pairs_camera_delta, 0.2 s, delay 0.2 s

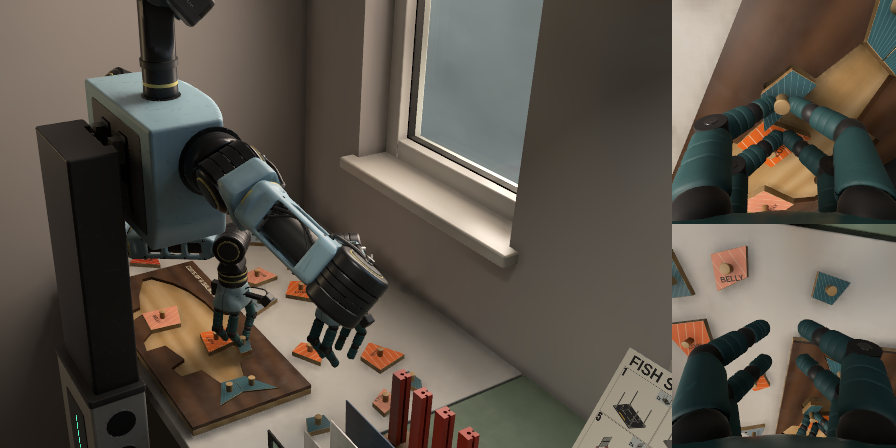R 2 246 1590, -3 89 45, -76 27 -59, 23, tips 19 -20 131, 19 20 131, -19 20 131, -19 -20 131. L -215 236 1747, -4 89 45, -41 39 -82, 7, tips 19 10 130, 19 -13 130, -19 -7 131, -19 5 131. Base. Camera 1872, 3 -90 -44

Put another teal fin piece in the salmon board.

R: position x=+0 y=+0 z=+0 grip=-1 index index_x=+0 index_y=+0 index_z=+0 middle middle_x=+0 middle_y=+0 middle_z=+0 ring ring_x=+0 ring_y=+0 ring_z=+0 | L: position x=+1 y=+2 z=+1 rotation rx=-0.3 ry=+0.2 rz=+0.0 grip=-7 thumb thumb_x=+0 thumb_y=-8 thumb_z=-3 index index_x=+0 index_y=+11 index_z=-5 middle middle_x=+0 middle_y=+12 middle_z=-6 ring ring_x=+0 ring_y=-13 ring_z=-6 | base forward=+0 left=+0 turn_left=+0.0
